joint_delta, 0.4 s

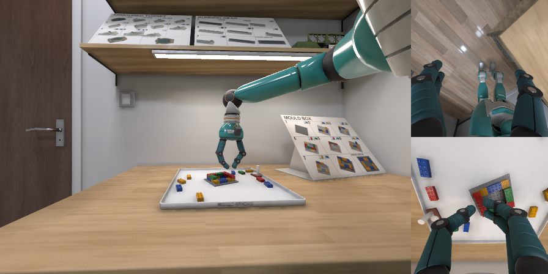R joints 97 110 -78 103 106 -77 -37, 440 -484 63, 2 3 -100, 61 79 4, 13, tips 0 -16 145, 12 14 146, -12 15 147. L joints 138 69 -84 103 -63 95 -26, 470 156 219, 0 0 -100, 0 -100 0, 126, tips 0 75 145, 12 -74 147, -12 -74 147. Torso joints 384. Base. Head -46 0. Camera 158 -65 161, 70 -72 0, -72 -70 0

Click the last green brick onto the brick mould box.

R490502503489498507619505t500498500i500503500m500502500 B500500500 E501500
